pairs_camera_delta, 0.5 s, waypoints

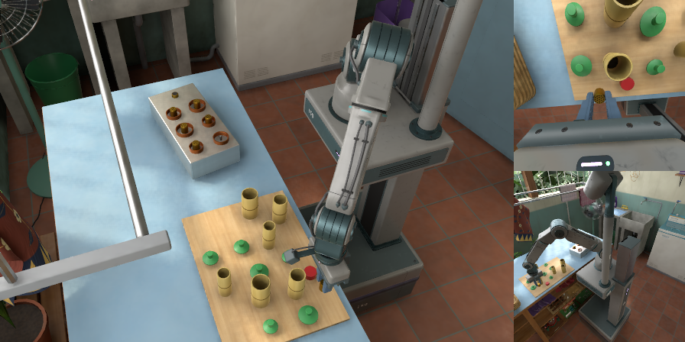R 156 258 1140, 1 68 74, -34 -69 64, 21. Base. Camera 1896, 0 -67 -74

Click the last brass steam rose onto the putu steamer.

position x=-97 y=-168 z=+79 rotation rx=+0.2 ry=+0.1 rz=-0.1 grip=-21 | base forward=+0 left=+0 turn_left=+0.0
